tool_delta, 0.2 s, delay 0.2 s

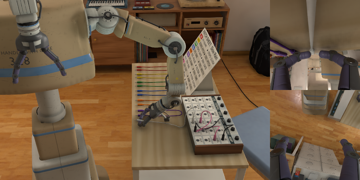R -309 493 806, 0 100 0, 96 0 28, 126, tips 0 -74 146, 0 74 147. L 4 985 1159, -70 71 13, -18 0 -98, 17, tips 0 17 130, 0 -17 130. Base. Camera 1732, -1 57 82, 100 2 0

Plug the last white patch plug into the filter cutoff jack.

R500500500500500500500 L505508503500500500501t500500500i500500500 B500500500
